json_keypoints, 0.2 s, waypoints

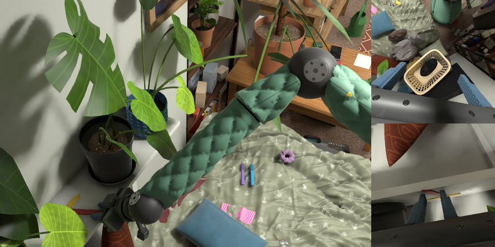R 949 -670 1206, 59 -50 -63, 65 76 0, 29. L 533 -99 1519, 0 0 -100, 0 100 0, 110. Camera 884 -38 2160, -20 -67 -71, -96 28 1
{"right": {"points": [878.2, -609.5, 1282.5, 933.0, -688.2, 1206.4, 964.5, -651.3, 1206.4]}, "left": {"points": [533.4, -99.5, 1638.8, 533.3, -34.3, 1518.9, 533.5, -164.3, 1518.7]}}

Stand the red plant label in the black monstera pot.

{"right": {"points": [875.5, -618.0, 1287.2, 943.8, -680.4, 1207.0, 966.1, -637.3, 1207.1]}, "left": {"points": [534.4, -99.0, 1638.8, 534.3, -33.9, 1518.8, 534.5, -163.9, 1518.8]}}
